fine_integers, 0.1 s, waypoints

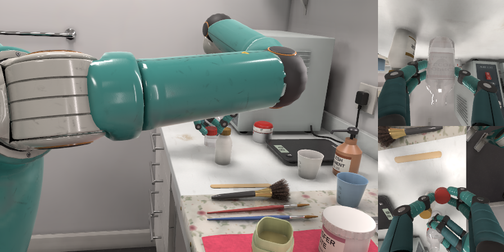R 567 -155 116, 0 0 -100, -63 78 0, 20, tips 0 -18 144, 12 20 146, -12 19 146. L 689 -86 81, 59 -53 -61, 67 75 0, 45, tips 0 31 145, 12 -32 146, -12 -30 146. Camera -157 -589 384, 78 55 -30, 58 -81 5
56737,-15470,11625,10532,-29582,12,2018,0,-1801,14420,1151,1974,14604,-1152,1880,14576,68885,-8551,8119,8061,21066,-3912,4527,0,3138,14488,1152,-3188,14629,-1151,-3009,14616

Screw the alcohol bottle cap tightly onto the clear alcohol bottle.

58201,-13985,15899,16345,-26827,5,596,0,1091,12800,1151,-637,13494,-1152,-528,13572,65446,-7486,7798,7984,21171,-3850,3118,0,-156,13159,1152,-287,13733,-1152,-320,13726
